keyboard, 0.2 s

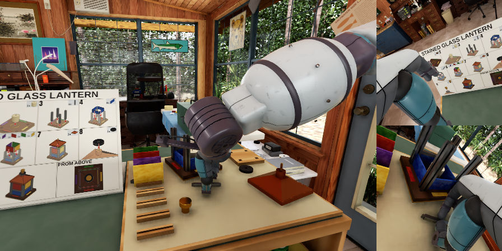R 54 300 478, 2 99 10, 22 -11 97, 0, tips 24 45 133, 27 70 135, 8 54 92. L -364 -37 259, 0 100 0, 57 0 -82, 119, tips 22 14 152, 30 -130 154, 6 -130 154. Base. Camera 311, 0 26 97, 100 0 0

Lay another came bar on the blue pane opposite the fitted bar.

R> r21 q2 thumb 1 5 -2 index 1 -5 -3 middle 0 0 -2
